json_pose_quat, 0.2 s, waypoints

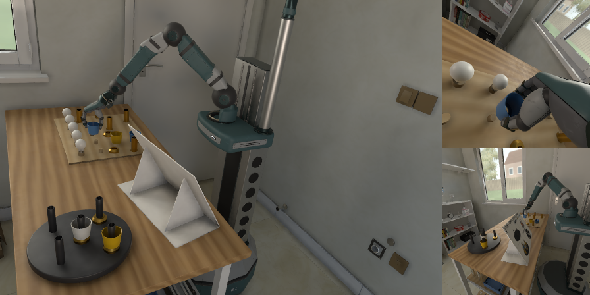R 570 -316 98, 0 0 -100, 84 -55 0, 47, tips 15 13 124, 21 75 126, 4 74 125. Base. Camera 869 1206 796, -51 -74 -44, -85 50 14
{"arm": {"position": [0.570, -0.316, 0.098], "rotation": [0.002, 0.879, 0.477, 0.000], "gripper": 0.047, "thumb": [0.015, 0.013, 0.124], "index": [0.021, 0.075, 0.126], "middle": [0.004, 0.074, 0.125]}, "base": [0.000, 0.000, 0.000]}

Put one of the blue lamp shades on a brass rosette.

{"arm": {"position": [0.581, -0.265, 0.122], "rotation": [0.002, 0.857, 0.515, 0.000], "gripper": 0.032, "thumb": [0.016, 0.030, 0.122], "index": [0.020, 0.064, 0.124], "middle": [0.004, 0.068, 0.124]}}
